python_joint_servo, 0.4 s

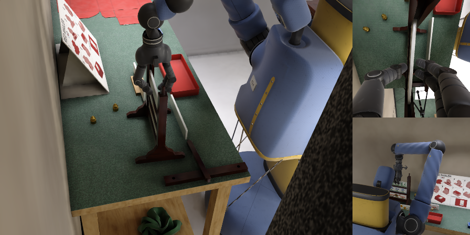R joints 147 8 -113 99 -67 57 2, 605 111 219, -7 0 -100, -100 3 7, 19, tips 0 -21 176, 15 20 178, -15 20 178. Torso joints 320. Base. Camera 830 1099 1010, -22 -71 -67, -97 24 6
arm.servo_j([2.568, 0.143, -1.978, 1.726, -1.164, 1.003, 0.028])
arm.gripper.move(0.019)
arm.move_thumb(0.000, -0.021, 0.176)
arm.move_index(0.015, 0.020, 0.178)
arm.move_middle(-0.015, 0.020, 0.178)
torso.move(0.320)
base.move(0.000, 0.000, 0.000)

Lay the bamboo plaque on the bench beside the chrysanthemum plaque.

arm.servo_j([2.560, 0.147, -1.973, 1.734, -1.160, 0.992, 0.038])
arm.gripper.move(0.006)
arm.move_thumb(0.000, -0.015, 0.176)
arm.move_index(0.015, 0.012, 0.178)
arm.move_middle(-0.015, 0.013, 0.178)
